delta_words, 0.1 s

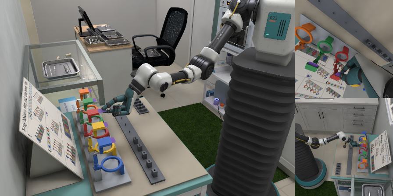R -173 516 850, -92 10 -38, 15 98 -10, 0, tips 15 40 124, 17 51 125, 7 45 63, -10 43 56, -22 42 51. Base. Camera 686, 0 48 88, 100 1 0

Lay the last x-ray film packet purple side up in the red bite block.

R left 12 near 6 tipaway 0t502512496i502488495m500500500r500500500l500500500 B500500500
